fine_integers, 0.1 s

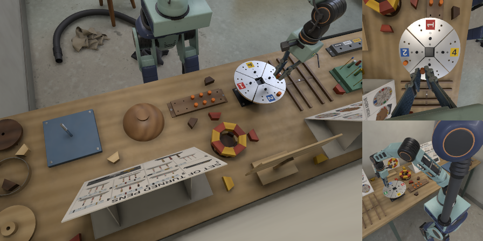R 475 298 984, -1 -1 -100, -97 -26 1, 15. Base. Camera 855 -318 1662, -40 22 -89, 34 94 8
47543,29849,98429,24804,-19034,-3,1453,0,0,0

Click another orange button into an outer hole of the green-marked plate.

48513,32402,97629,24883,-19089,-12,0,4,-4,-1
